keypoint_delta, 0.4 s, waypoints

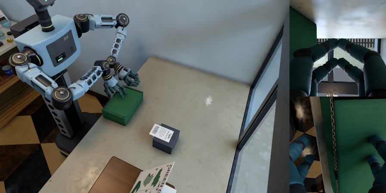R -177 960 912, 31 94 -13, 83 -34 -44, 91, tips 19 -50 131, 19 57 129, -19 59 129, -19 -50 131. L -51 954 1012, 78 43 -46, 51 0 86, 0, tips 19 6 130, 19 -7 131, -19 -6 130, -19 7 130. Base. Camera 1024, 0 73 68, 100 0 0

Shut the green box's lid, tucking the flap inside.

R508503497517491492479509512t500499500i500480503m500475504r500500500 L507501498500501501500500501t500499499i500504499m500503499r500497499 B500500500
